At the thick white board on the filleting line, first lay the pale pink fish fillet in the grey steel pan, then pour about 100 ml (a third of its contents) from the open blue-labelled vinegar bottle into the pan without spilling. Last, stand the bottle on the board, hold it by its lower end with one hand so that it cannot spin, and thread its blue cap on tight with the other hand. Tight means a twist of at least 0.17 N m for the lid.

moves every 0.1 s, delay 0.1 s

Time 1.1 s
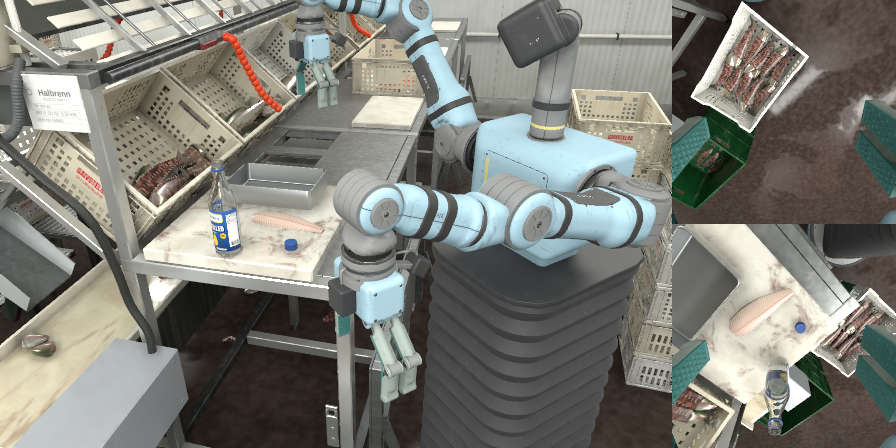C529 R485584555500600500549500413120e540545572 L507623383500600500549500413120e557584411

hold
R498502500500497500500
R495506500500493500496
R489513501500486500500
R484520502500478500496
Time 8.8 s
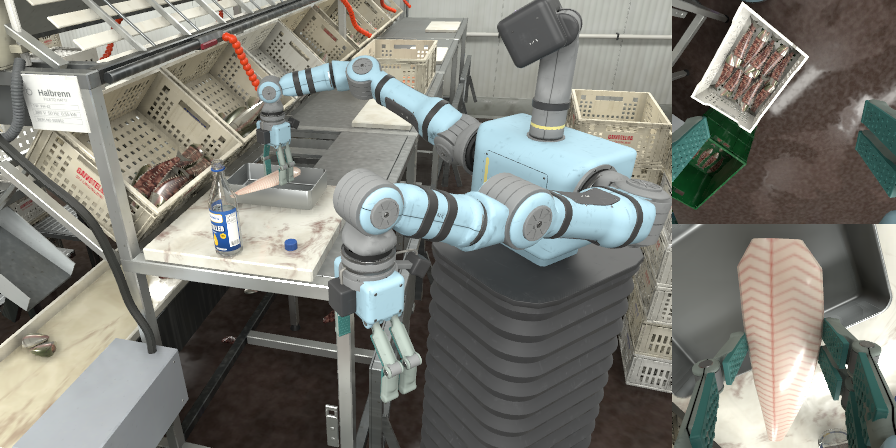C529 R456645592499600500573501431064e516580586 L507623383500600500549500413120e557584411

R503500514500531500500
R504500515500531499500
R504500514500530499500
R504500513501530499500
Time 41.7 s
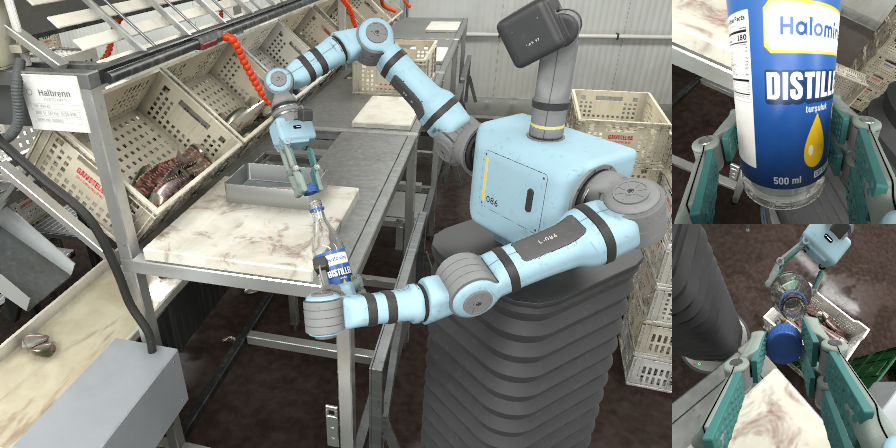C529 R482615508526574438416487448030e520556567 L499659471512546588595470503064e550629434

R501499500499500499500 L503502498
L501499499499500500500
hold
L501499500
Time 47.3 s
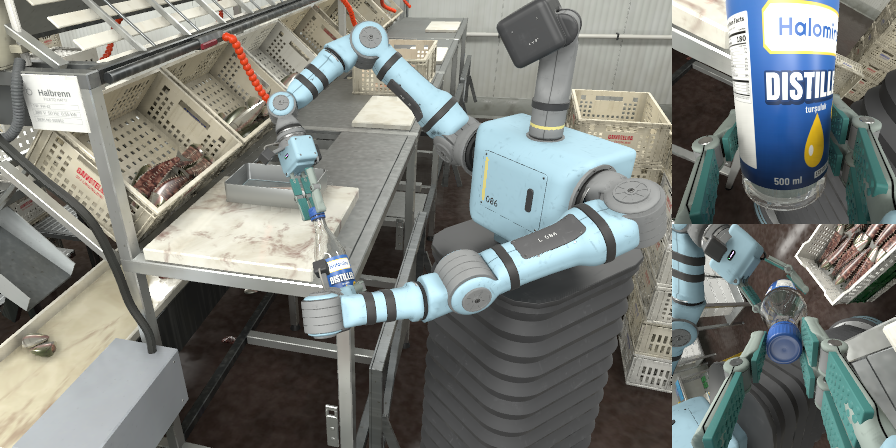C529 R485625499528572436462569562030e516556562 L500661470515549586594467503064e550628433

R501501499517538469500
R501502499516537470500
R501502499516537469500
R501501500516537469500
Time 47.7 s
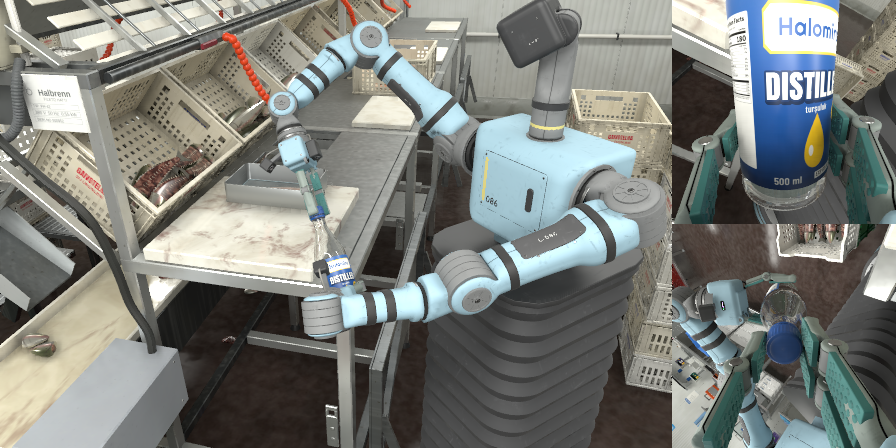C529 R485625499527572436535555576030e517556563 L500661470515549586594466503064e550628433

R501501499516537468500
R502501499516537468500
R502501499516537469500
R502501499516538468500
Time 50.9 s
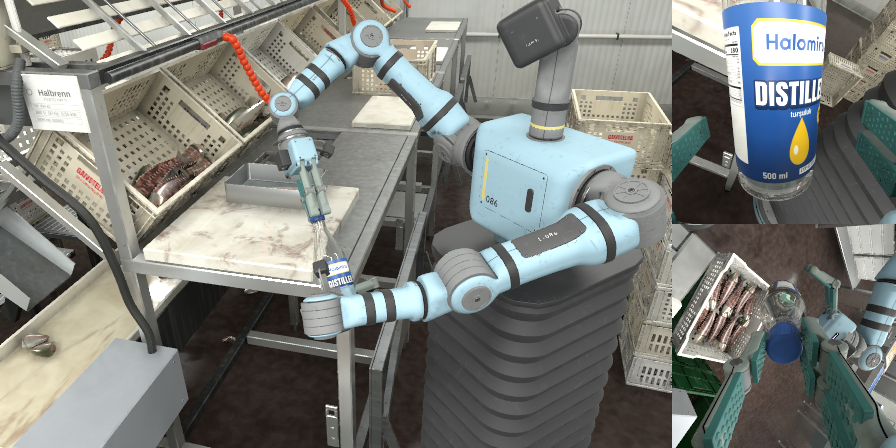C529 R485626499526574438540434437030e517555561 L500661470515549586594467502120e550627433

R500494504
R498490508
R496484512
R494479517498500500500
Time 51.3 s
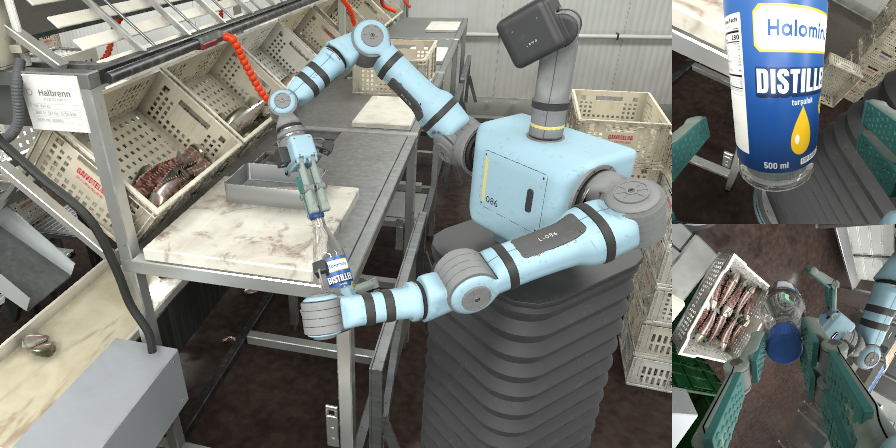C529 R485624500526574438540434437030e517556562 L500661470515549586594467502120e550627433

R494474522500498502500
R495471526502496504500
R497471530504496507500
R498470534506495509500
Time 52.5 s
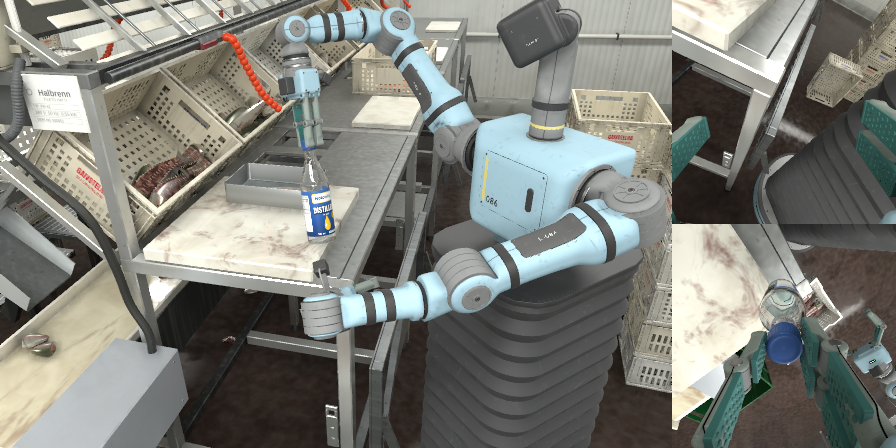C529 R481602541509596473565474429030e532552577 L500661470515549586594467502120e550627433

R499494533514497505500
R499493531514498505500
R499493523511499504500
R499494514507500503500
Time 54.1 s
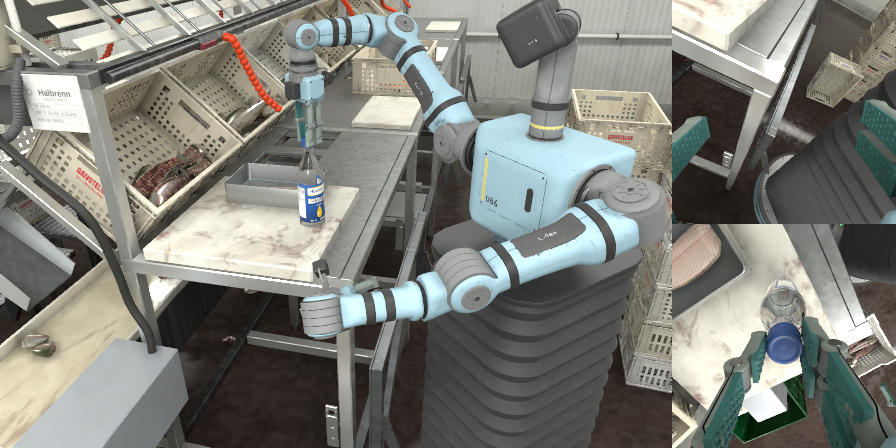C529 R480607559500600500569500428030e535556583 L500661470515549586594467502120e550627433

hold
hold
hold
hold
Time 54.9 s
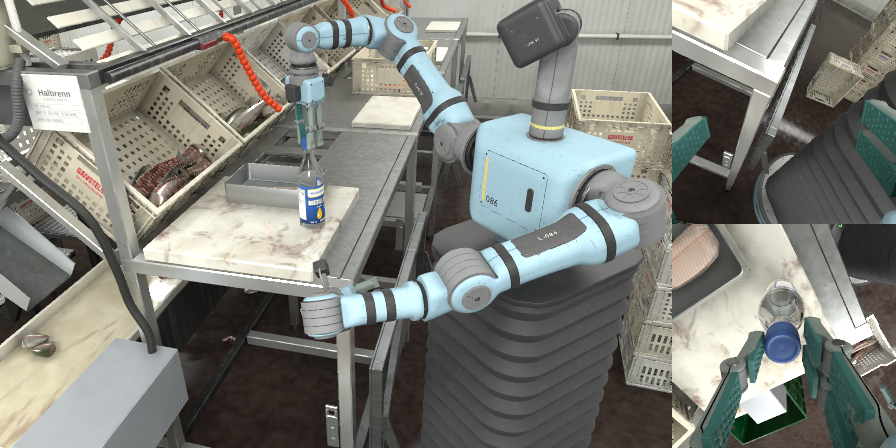C529 R480608559500600500569500428041e535556584 L500661470515549586594467502120e550627433

R500500500
hold
R500497500500500500503
R500492500
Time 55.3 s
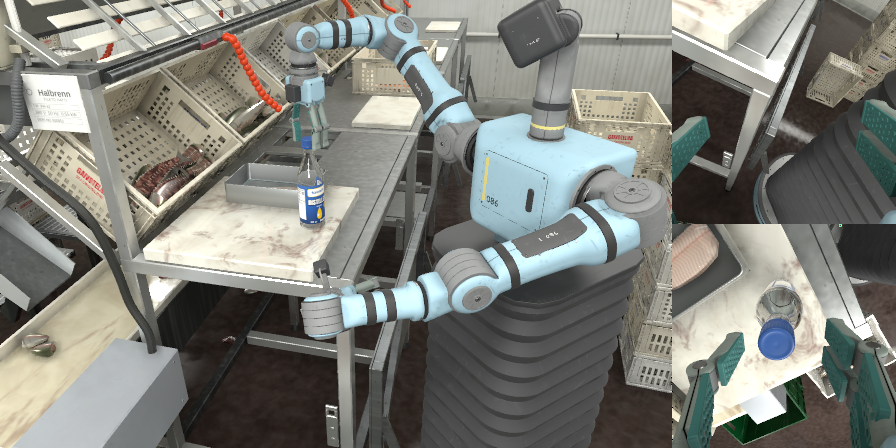C529 R480608559500600500569500428070e535556584 L500661470515549586594467502120e550627433

R501485500500500500509
R501477500
R501471500500500500508
R500469499
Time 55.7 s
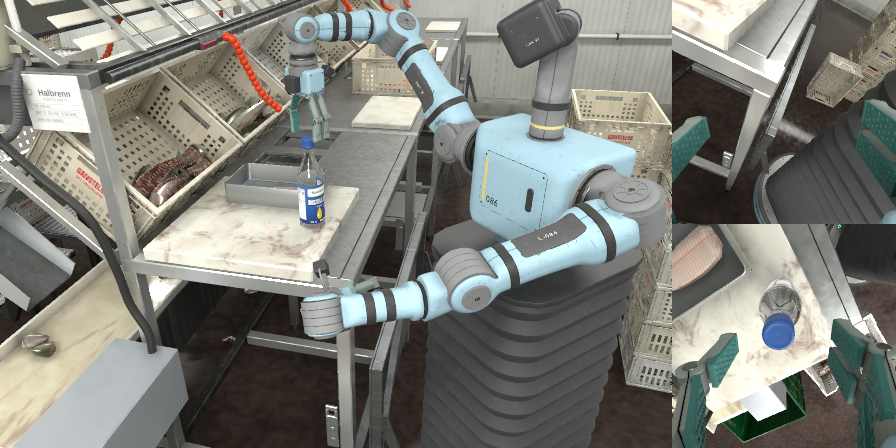C529 R480602559500600500569499428080e536553581 L500661470515549586594467502120e550627433

R500473499500500500504
R500481499
R500490500
L500500501
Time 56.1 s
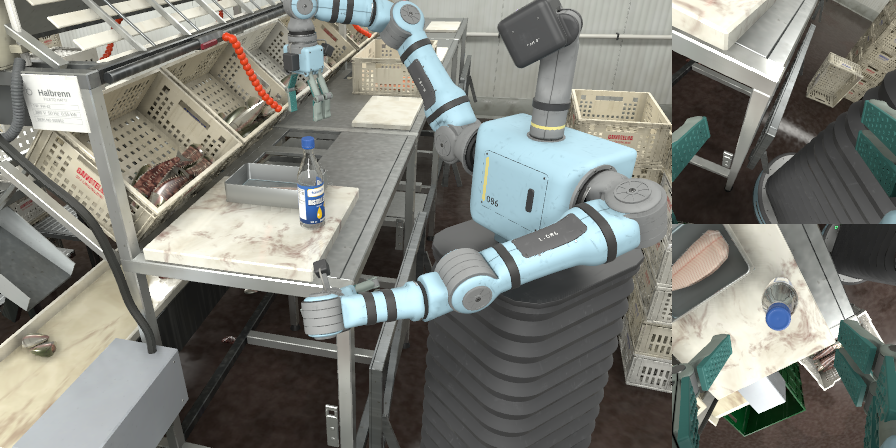C529 R480590559500600499570499428090e536548574 L500661470515549586594467502120e550627433

hold
R501500500
hold
hold
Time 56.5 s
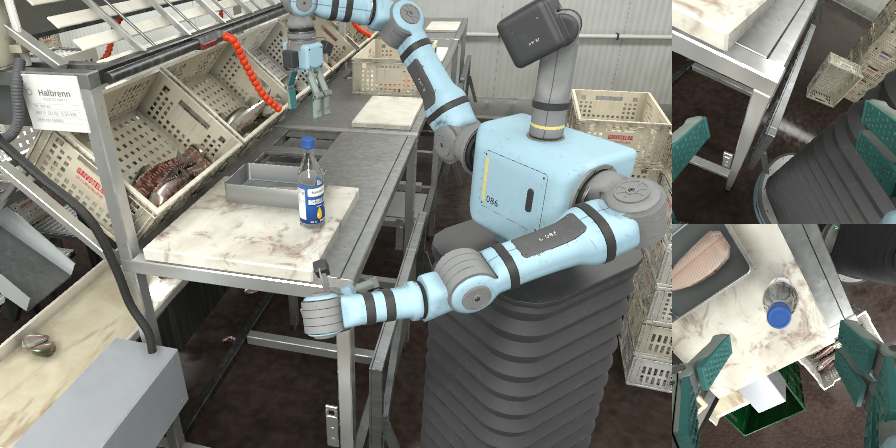C529 R480590559500600499569499428090e536548574 L500661470515549586594467502120e550627433

hold
hold
hold
hold
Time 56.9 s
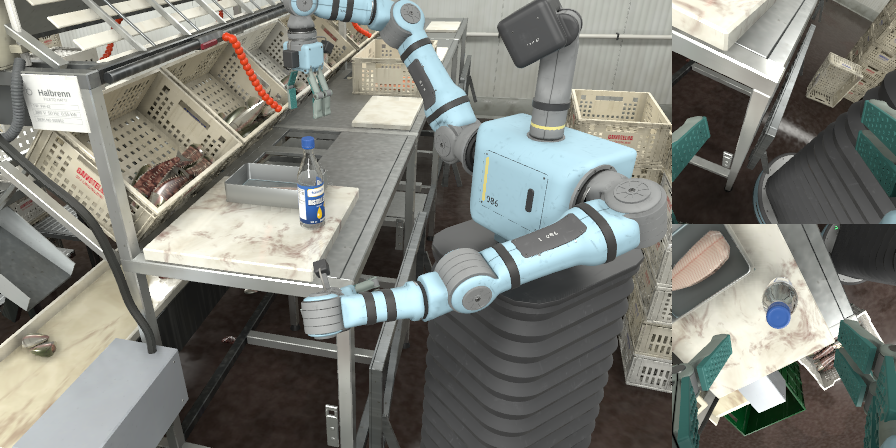C529 R481590559500600499569499428090e536548574 L500661470515549586594467502120e550627433

hold
hold
hold
hold
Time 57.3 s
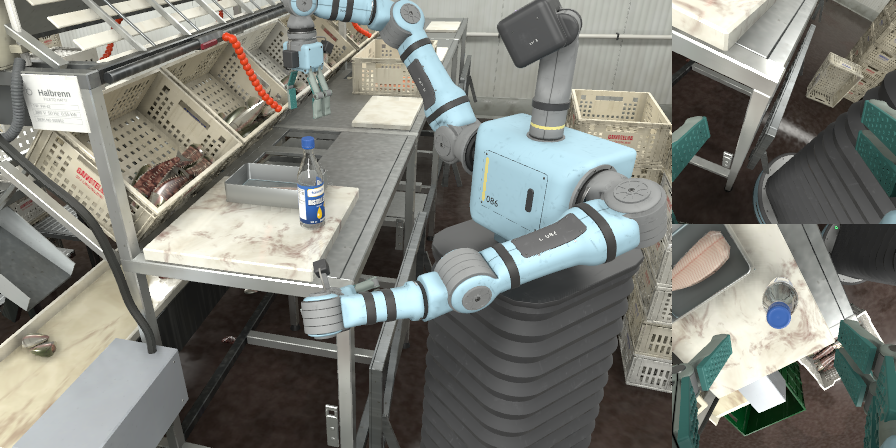C529 R480590559500600499569499428090e536548574 L500661470515549586594467502120e550627433

hold
hold
hold
hold
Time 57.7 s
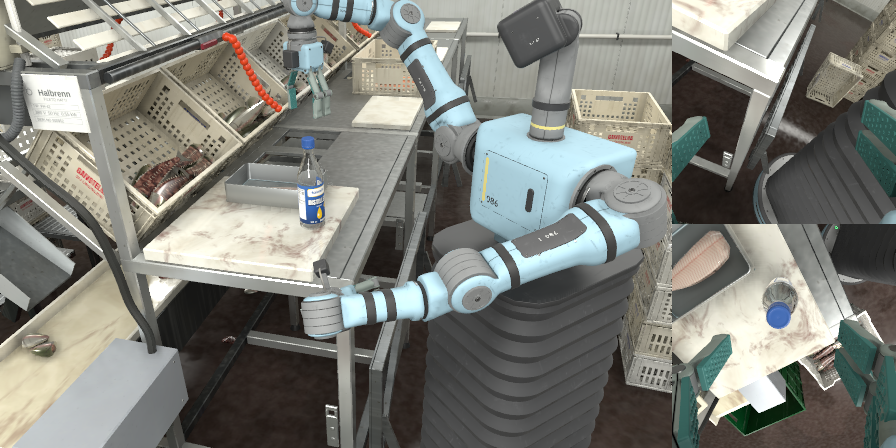C529 R480590559500600499569499428090e536548574 L500661470515549586594467502120e550627433

done
